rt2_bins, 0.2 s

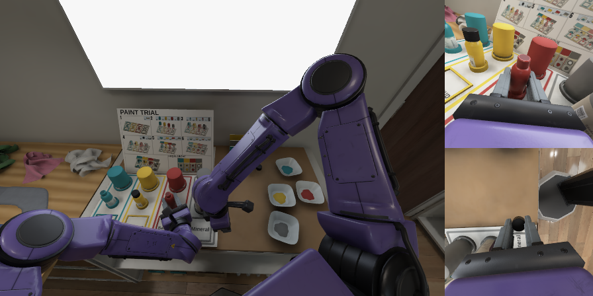R 321 -158 99, -8 -19 -98, -92 39 0, 26. L 517 -19 63, 97 0 -24, 0 -100 -1, 35. Base. Camera 122 -38 685, 63 -34 -70, -47 -88 0

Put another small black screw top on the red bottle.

0 136 133 138 128 128 158 211 128 128 128 128 128 128 203 128 128 128
